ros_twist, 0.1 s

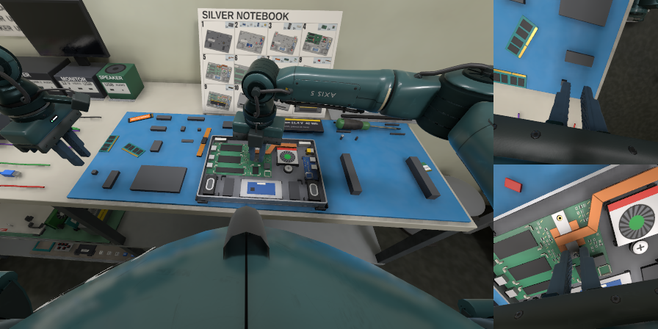R 451 -28 40, 0 0 -100, -21 -98 0, 12. L 398 374 100, 0 0 -100, -100 7 0, 16. Base. Head 0 52. Camera 105 0 439, 62 0 -78, 0 -100 0

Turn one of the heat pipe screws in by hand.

right_twist: {linear: {x: 0.008, y: 0.001, z: -0.007}, angular: {x: 0.00, y: 0.00, z: 2.24}}
right_gripper: {position: 0.012}
left_twist: {linear: {x: 0.000, y: 0.000, z: 0.000}, angular: {x: 0.00, y: 0.00, z: 0.00}}
left_gripper: {position: 0.016}
cmd_vel: {linear: {x: 0.000, y: 0.000}, angular: {z: 0.00}}
head: {pan: 0.00, tilt: 0.00}
